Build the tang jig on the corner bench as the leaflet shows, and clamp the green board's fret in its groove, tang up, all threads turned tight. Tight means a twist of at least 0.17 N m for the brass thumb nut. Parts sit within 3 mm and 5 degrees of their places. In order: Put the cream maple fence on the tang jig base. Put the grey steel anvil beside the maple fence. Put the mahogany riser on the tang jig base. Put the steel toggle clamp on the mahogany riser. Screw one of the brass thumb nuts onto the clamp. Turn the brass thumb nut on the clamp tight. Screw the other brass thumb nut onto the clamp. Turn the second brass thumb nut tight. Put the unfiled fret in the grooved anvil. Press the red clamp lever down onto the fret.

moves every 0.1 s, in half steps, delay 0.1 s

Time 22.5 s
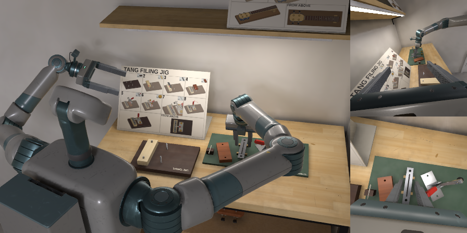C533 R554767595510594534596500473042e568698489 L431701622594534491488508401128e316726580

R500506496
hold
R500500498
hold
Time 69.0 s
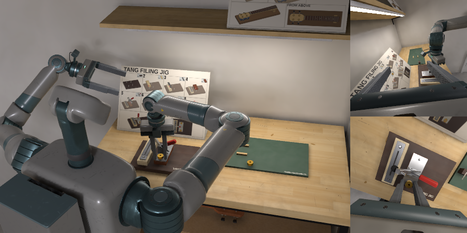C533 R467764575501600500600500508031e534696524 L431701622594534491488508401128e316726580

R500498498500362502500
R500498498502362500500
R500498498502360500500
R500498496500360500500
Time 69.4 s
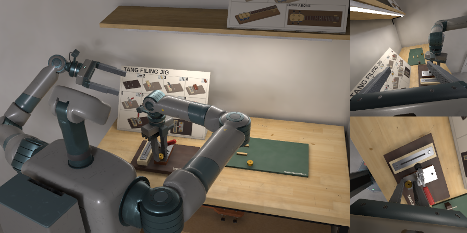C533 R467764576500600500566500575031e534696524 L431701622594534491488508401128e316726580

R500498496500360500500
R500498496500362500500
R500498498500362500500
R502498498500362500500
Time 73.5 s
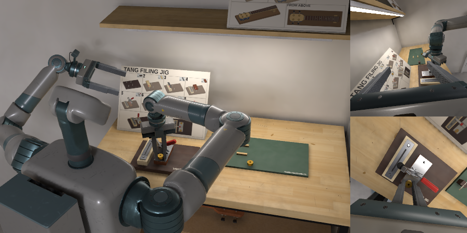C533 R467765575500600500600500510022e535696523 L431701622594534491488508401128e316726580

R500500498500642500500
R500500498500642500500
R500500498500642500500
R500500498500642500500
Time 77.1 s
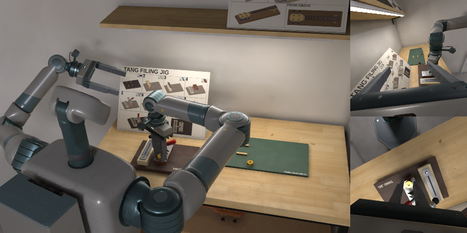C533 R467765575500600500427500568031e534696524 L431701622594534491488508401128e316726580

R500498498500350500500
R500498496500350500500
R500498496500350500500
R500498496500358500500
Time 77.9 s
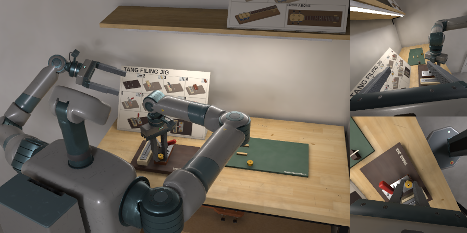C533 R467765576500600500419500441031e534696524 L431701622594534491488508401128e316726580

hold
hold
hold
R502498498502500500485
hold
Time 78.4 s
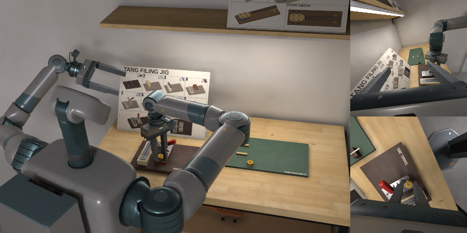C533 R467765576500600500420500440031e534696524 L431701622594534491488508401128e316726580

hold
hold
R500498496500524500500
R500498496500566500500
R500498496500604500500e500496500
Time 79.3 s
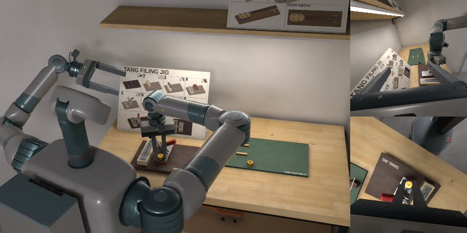C533 R467765576500600500400500500022e534695524 L431701622594534491488508401128e316726580

R500498496500642500500
R500498496500642500500
R500498496500642498500
R500498496500642498500
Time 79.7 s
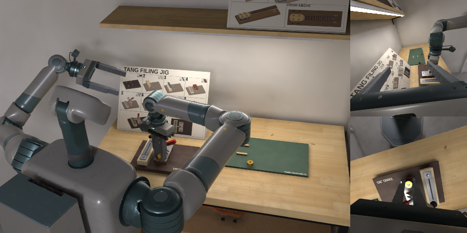C533 R467765576500600500429500571022e535695524 L431701622594534491488508401128e316726580

R500498496500642498500
R500498496500642500500
R500498498500642500500
R500498498500642500500
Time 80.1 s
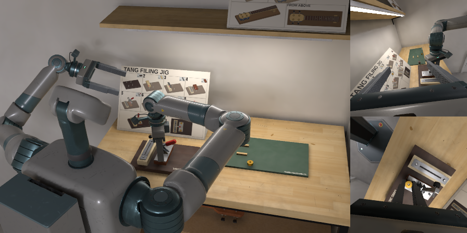C533 R467765575500600500500500600022e534695524 L431701622594534491488508401128e316726580

R500498498500642500500
R500498498500642500500
R500498498500642500500
R500498498500642500500
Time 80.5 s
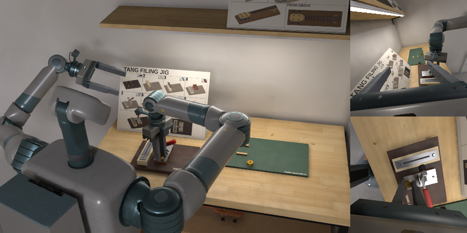C533 R467765575500600499571500571022e534696524 L431701622594534491488508401128e316726580

R500498498500642500500
R500498498500642500500
R500498498500642500500e498494502
R500498498500642500500
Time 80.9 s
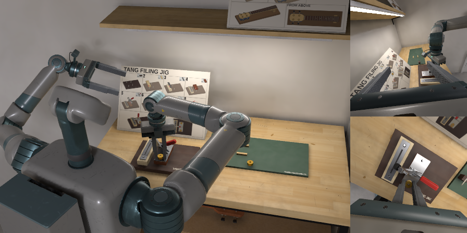C533 R467765575500600500600500500022e535696523 L431701622594534491488508401128e316726580

R500496498500642500500
R500496498500642500500
R500496498500642500500
R500496498498642500500
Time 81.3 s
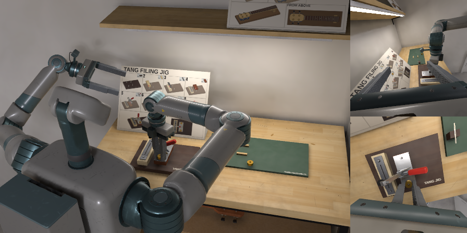C533 R467765575499600500571500429022e535695523 L431701622594534491488508401128e316726580

R500496498498642500500
R500496498498620500500
R502496498500578500500
hold
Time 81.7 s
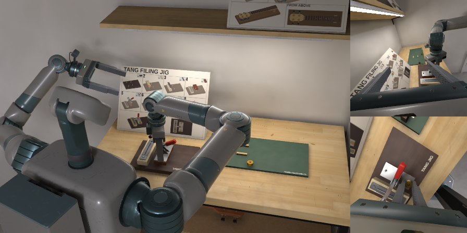C533 R467765575499600500502500400022e535696523 L431701622594534491488508401128e316726580

hold
hold
hold
R502496498500488500510
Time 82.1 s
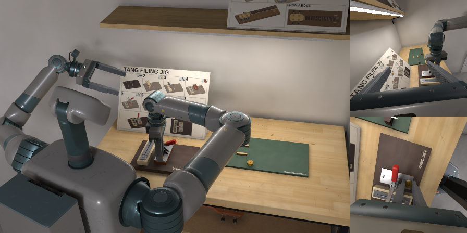C533 R467765576499600500485500401022e535696523 L431701622594534491488508401128e316726580

R502496498500472500509
R500498496500434500500
R500500496500396500500
R498500496500368500500
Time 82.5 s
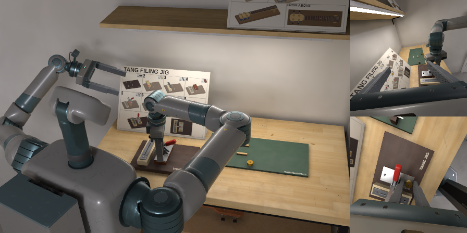C533 R467765576499600500499500400031e535696523 L431701622594534491488508401128e316726580

R500498496500356500500
R500498496500352500500
R500498496500350500500
R500498498500350500500
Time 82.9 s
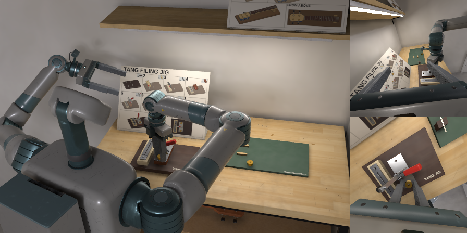C533 R467765575500600499568500426031e535696524 L431701622594534491488508401128e316726580

R500498498500350500500
R502498498500350500500
R502498496500350502500
R502498496500350502500
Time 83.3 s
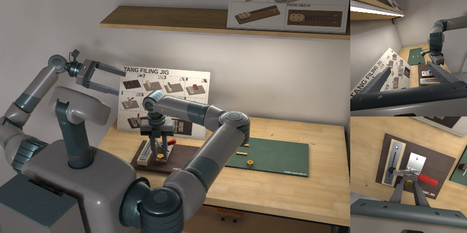C533 R467765576500600499600500500031e534696524 L431701622594534491488508401128e316726580

R502498496500350502500
R500498498500350500500
R500498498500350500500
R500498498500350500500
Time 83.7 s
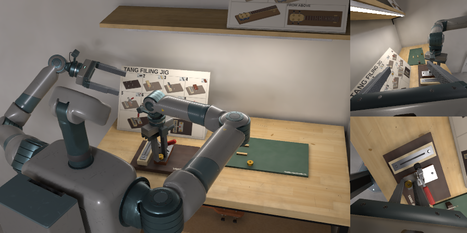C533 R467765575500600499567501574031e534696524 L431701622594534491488508401128e316726580

R500498498500350502500
R500498498500350502500
R500498496500350502500
R502498496500350500500
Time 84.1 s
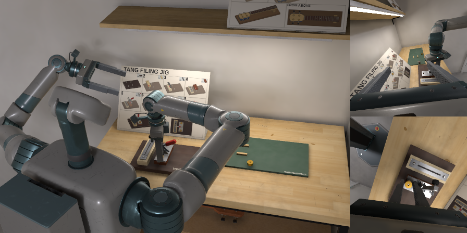C533 R467765576500600499491501600031e534696524 L431701622594534491488508401128e316726580

R502498496500350500500
R500498498500350500500
R500498498500350500500
R500498498500350502500
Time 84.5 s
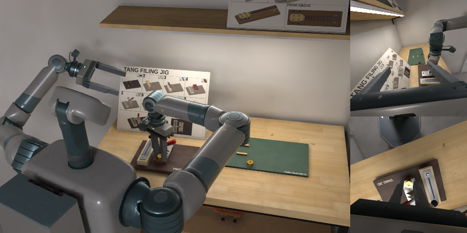C533 R467765575501600500420501560031e534696524 L431701622594534491488508401128e316726580

R500498498500350502500
R500498498500350502500
R500498496502358500500
R500498496502396500500
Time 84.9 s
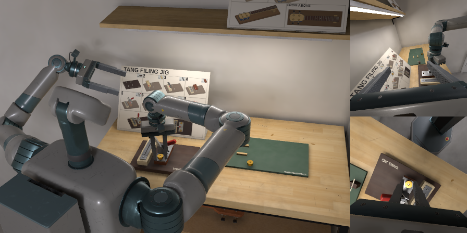C533 R467765576500600500402500482031e534696524 L431701622594534491488508401128e316726580

hold
R500498498500476500500
hold
hold
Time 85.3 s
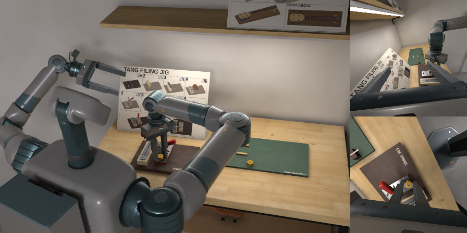C533 R467765575500600500419500441031e535696523 L431701622594534491488508401128e316726580

hold
hold
R502498496500500500485
hold
hold
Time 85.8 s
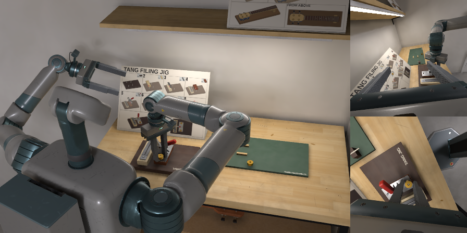C533 R467765576500600500420500440030e535696524 L431701622594534491488508401128e316726580

hold
R500498496500524500500e498492502
R500498496500566500500
R500498496500604500500
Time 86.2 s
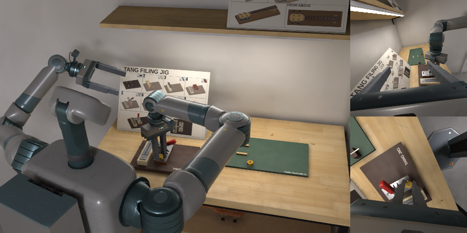C533 R467765576500600500419500442022e535696523 L431701622594534491488508401128e316726580

R500498496500628500500
R500498496500638500500
R500498496500640498500
R500498496500642498500
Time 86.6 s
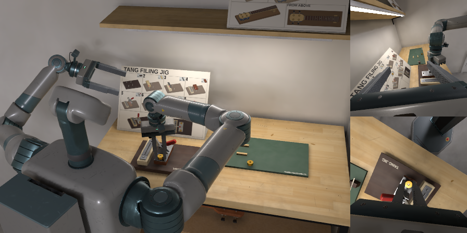C533 R467765576500600500400500501022e535695523 L431701622594534491488508401128e316726580

R500498496500642498500
R500498496500642500500
R500498496500642500500
R500498496498642500500
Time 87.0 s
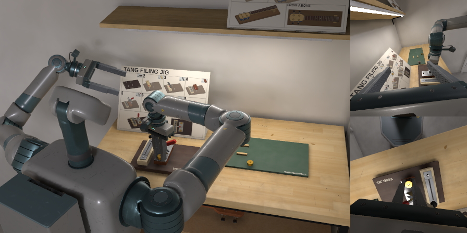C533 R467765576500600500430500571022e535695523 L431701622594534491488508401128e316726580

R500498496498642500500
R500498496498642500500
R500498498498642500500
R500498498500642500500
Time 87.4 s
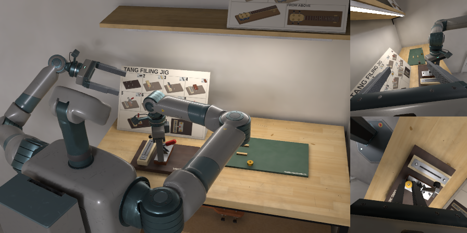C533 R467765575500600500500500600022e535695524 L431701622594534491488508401128e316726580

R500498498500642500500
R500498498500642500500
R500498498500642500500
R500498498500642500500
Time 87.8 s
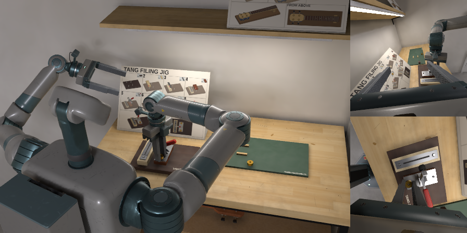C533 R467765575500600500571500570022e534695524 L431701622594534491488508401128e316726580

R500498498500642500500
R500498498500642500500
R500498498500642500500
R500498498500642500500
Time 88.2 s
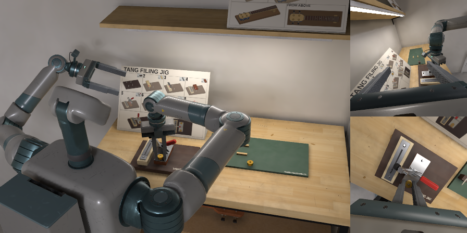C533 R467765575500600500600500500022e535696523 L431701622594534491488508401128e316726580

R500498498500642500500
R500498498500642500500
R500498498500642500500
R500498498500642500500
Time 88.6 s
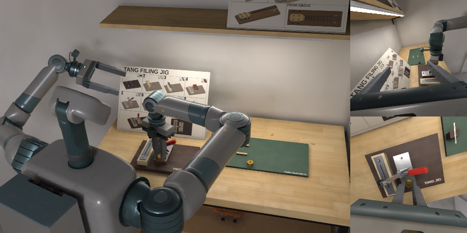C533 R467765575500600500570500429022e535696523 L431701622594534491488508401128e316726580

R500498498500642500500
R500498498500618500500
R502498498500576500500
R502498498500538500500
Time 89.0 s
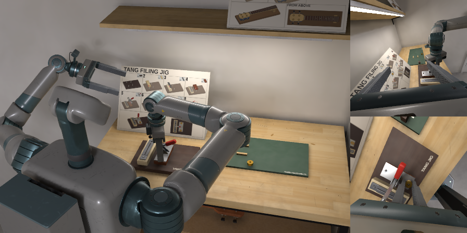C533 R467765575500600500502500400022e535697523 L431701622594534491488508401128e316726580

hold
hold
hold
hold
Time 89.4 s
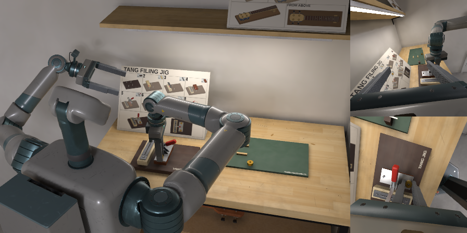C533 R467765575500600500485500401022e535697523 L431701622594534491488508401128e316726580

R500498498500488500510
R500498498500472500509
R500498496500434500500
R500498496500396500500
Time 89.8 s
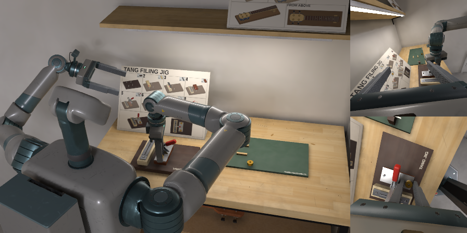C533 R467765576500600500494500400031e535697523 L431701622594534491488508401128e316726580

R500498496500368500500
R500498496500356500500
R500498498500352500500
R500498498500350500500
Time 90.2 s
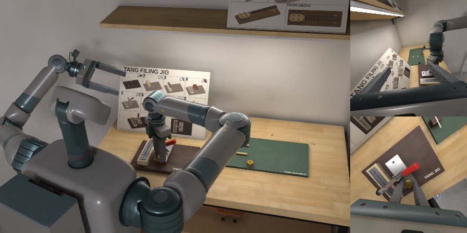C533 R467765575500600500560500420031e535697523 L431701622594534491488508401128e316726580

R502498498500350500500
R502498496500350500500
R502498496500350502500
R500498496500350502500
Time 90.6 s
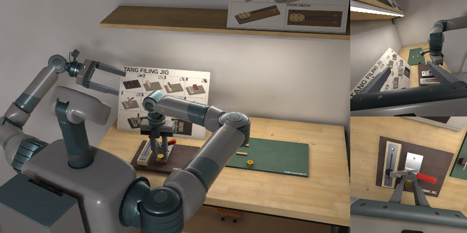C533 R467765576500600499599500490031e534696524 L431701622594534491488508401128e316726580

R500498498500350502500
R500498498502350500500
R500498498502350500500
R500498496500350500500
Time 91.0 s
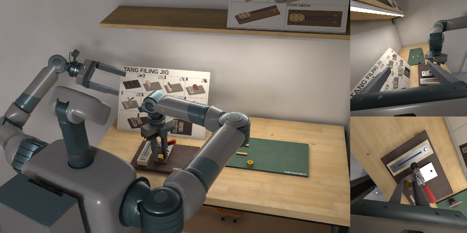C533 R467765576500600499575500567031e534696524 L431701622594534491488508401128e316726580

R502498496500350500500
R500498498500350500500
R500498498500350502500
R500498498500350502500
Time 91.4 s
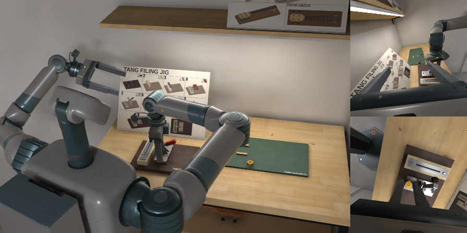C533 R467765575500600500501500600031e534696524 L431701622594534491488508401128e316726580

R500498498500350500500
R502498496500350500500
R500498496500350500500
R500498496500350500500
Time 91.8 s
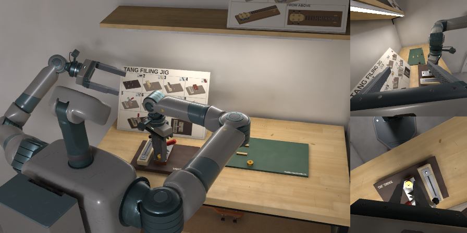C533 R467765576500600500427500568031e534696524 L431701622594534491488508401128e316726580

R500498498500350500500
R500498498500350500500
R500498498500350500500
R500498498500358500500
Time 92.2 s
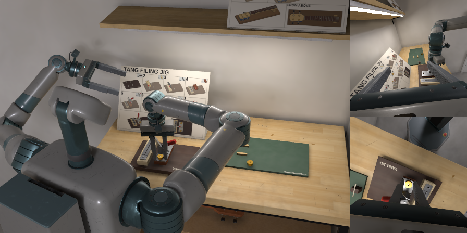C533 R467765576500600500400500492031e534696524 L431701622594534491488508401128e316726580

R502498498500396500500
hold
hold
R500498496
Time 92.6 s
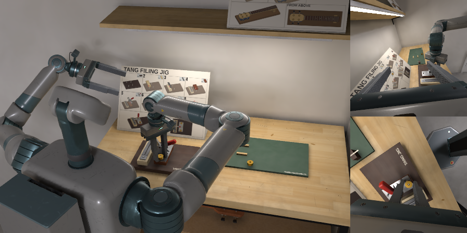C533 R467765576500600500419500442031e534696524 L431701622594534491488508401128e316726580

hold
hold
R500498498502500502485
hold
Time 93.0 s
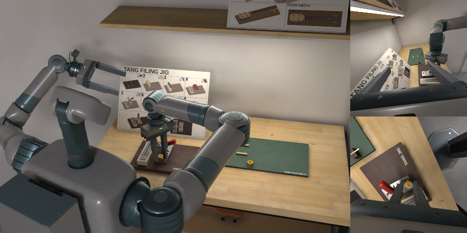C533 R467765575500600500420500441029e534696524 L431701622594534491488508401128e316726580

hold
R500498498500500500500
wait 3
R500498496500542500500
R500498496500584500500e500496500
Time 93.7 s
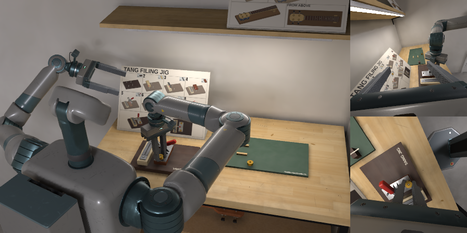C533 R467765576500600500420500441022e534696524 L431701622594534491488508401128e316726580

R500498496500618500500
R500498496500632500500
R500498496500636500500
R500498496500638500500
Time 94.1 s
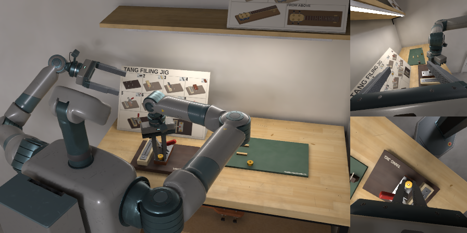C533 R467765576500600500401500489022e535695524 L431701622594534491488508401128e316726580

R500498496500638500500
R500498496500638500500
R500498496500638500500
R500498496500638500500
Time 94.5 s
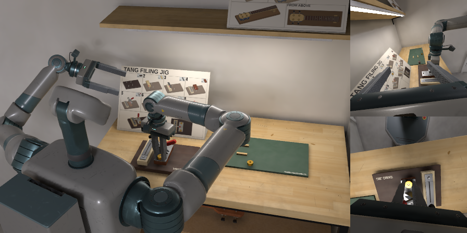C533 R467765576500600500421500561022e535695524 L431701622594534491488508401128e316726580

R500498498500638500500
R500498498500638500500
R500498498500638500500
R500498498500638500500
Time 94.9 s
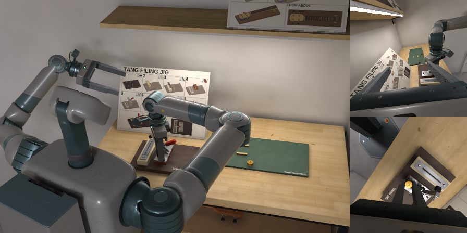C533 R467765575500600500485500599022e535696524 L431701622594534491488508401128e316726580

R500498498500638500500
R500498498500638500500
R500498498500638500500
R500498498498638500500
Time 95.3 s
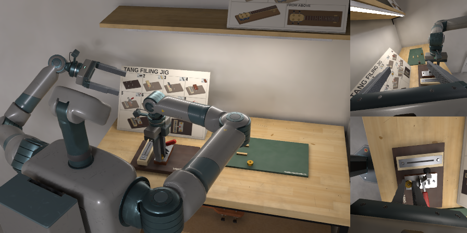C533 R467765575500600500557500582022e534696524 L431701622594534491488508401128e316726580

R500498498498638500500e496494504
R500498498500638500500
R500498498500638500500
R500498498500638500500
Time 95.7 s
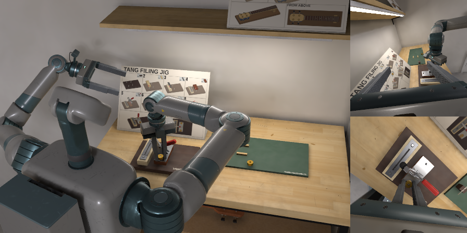C533 R467765575500600499598500520022e534696524 L431701622594534491488508401128e316726580

R500498498500638500500
R500498498500632498500
R500498498500598500500
R500498498500558500500
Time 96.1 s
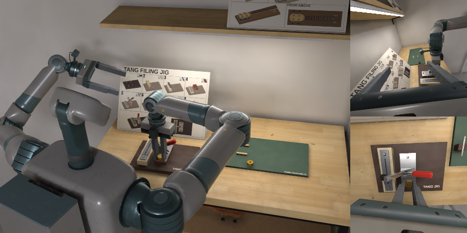C533 R467765575500600500586500448023e535695524 L431701622594534491488508401128e316726580

R500498496500526500500
hold
hold
hold
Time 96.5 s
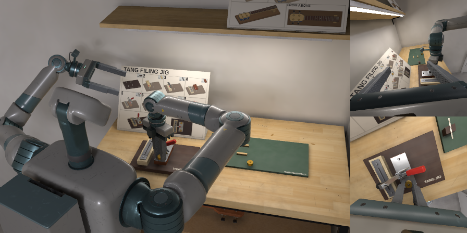C533 R467765575500600499571500429024e534695524 L431701622594534491488508401128e316726580

hold
R500498498500502500510
R500498498500502500508
hold
hold
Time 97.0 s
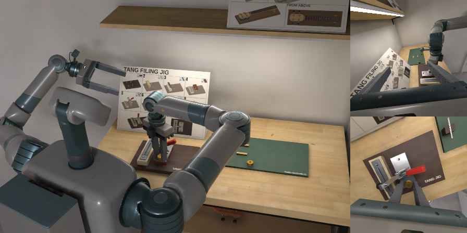C533 R467765576500600499570500429032e534695524 L431701622594534491488508401128e316726580

hold
hold
R500474496
R502450496
R512416495504496500500
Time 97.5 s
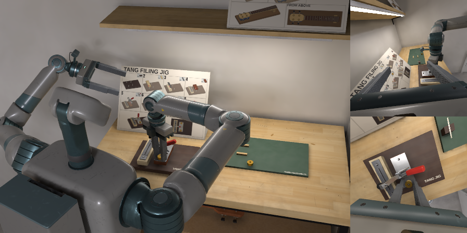C533 R467764576500600499570500428032e534695524 L431701622594534491488508401128e316726580

R528400491506492498500
R559410483514480495500
R587438476520470493500
R611466471527464489500
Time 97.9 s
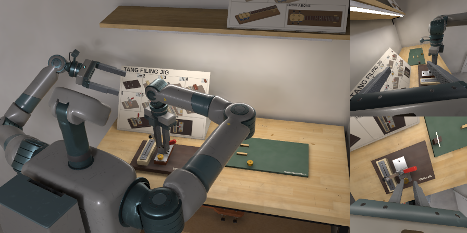C533 R472750574501600504574502433032e538687521 L431701622594534491488508401128e316726580

R622482470529460487500
R626490470527458485500
R630496470523458485500
R635500474517456485500
